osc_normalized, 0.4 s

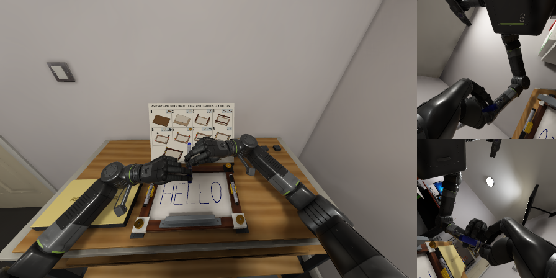R 473 -2 195, -1 89 -45, -39 41 82, 7, tips 16 35 124, 24 57 126, 6 57 126, -10 43 56, -22 42 51. L 431 10 175, 14 -91 -38, 45 40 -80, 12, tips 14 -30 125, 24 -56 125, 6 -57 125, -10 -43 56, -22 -42 51. Base. Head -8 30. Camera 134 -12 534, 80 -12 -58, -14 -99 1

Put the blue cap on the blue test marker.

[0.000, 0.000, 0.000, 0.000, 0.000, 0.000, 1.00, 0.000, 0.000, 0.000, 0.000, 0.000, 0.000, 0.000, 0.000, 0.000, 0.000, 0.000, 0.000, 0.000, 0.000, 0.000, 0.000, 0.000, 0.000, 0.000, 0.000, 0.000, 0.41, 0.003, 0.048, -0.005, 0.001, -0.074, 0.002, 0.000, -0.059, 0.001, 0.001, 0.013, 0.026, -0.002, 0.010, 0.020, 0.000, 0.000, 0.000, 0.000, 0.000]
